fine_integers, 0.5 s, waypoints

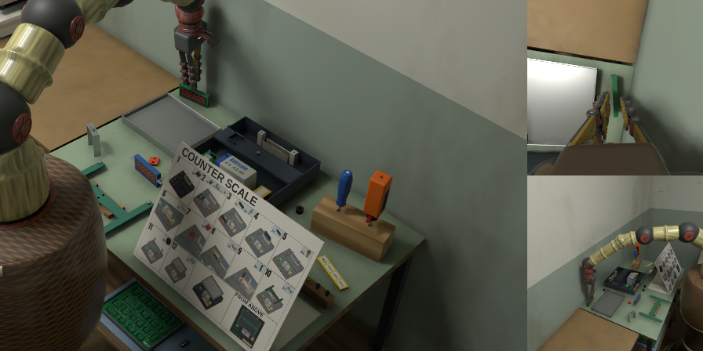R 858 -16 85, 10 -2 -99, 98 -19 10, 21. Base. Camera -845 -790 1367, 72 22 -66, 36 -93 8
85786,-1556,8521,23636,19465,1000,2124,0,0,0

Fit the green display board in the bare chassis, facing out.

86128,-1820,5736,23636,19467,992,2124,11,4,1
